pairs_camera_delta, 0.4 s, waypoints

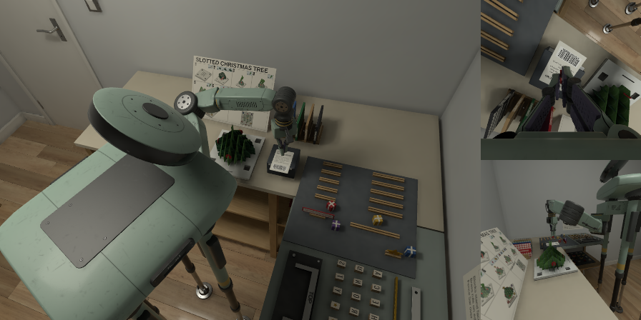R 169 -44 1225, 9 63 77, -98 20 -5, 2. Base. Camera 1097, -9 -63 -77

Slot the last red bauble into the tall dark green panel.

position x=-107 y=-52 z=+79 rotation rx=+1.6 ry=+11.9 rz=+14.9 grip=-2 | base forward=+0 left=+0 turn_left=+0.0
